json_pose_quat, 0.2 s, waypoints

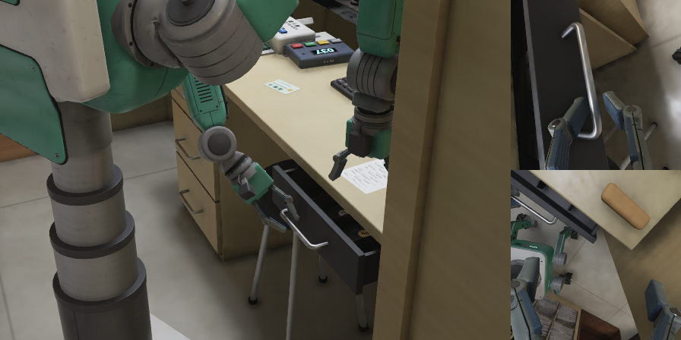R 335 -336 213, 0 0 -100, 0 -100 0, 116. L 393 -115 24, 25 -66 -71, -75 34 -57, 22. Base. Camera -556 -875 854, 64 58 -50, 66 -75 -1
{"right": {"position": [0.335, -0.336, 0.213], "rotation": [0.001, -1.000, 0.000, 0.001], "gripper": 0.116}, "left": {"position": [0.393, -0.115, 0.024], "rotation": [0.050, 0.434, -0.817, 0.377], "gripper": 0.022}, "base": [0.000, 0.000, 0.000]}

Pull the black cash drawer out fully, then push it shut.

{"right": {"rotation": [0.002, -1.000, 0.000, 0.001]}, "left": {"position": [0.392, -0.114, 0.025]}}
